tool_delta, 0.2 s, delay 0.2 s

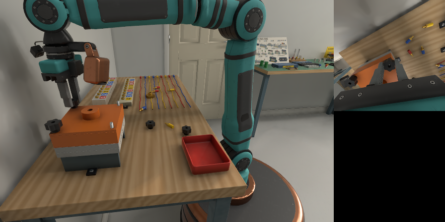R -275 205 481, 0 100 0, 12 0 99, 30. Camera 349, 0 45 89, 100 1 0

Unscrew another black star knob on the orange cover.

R499500501500500477470
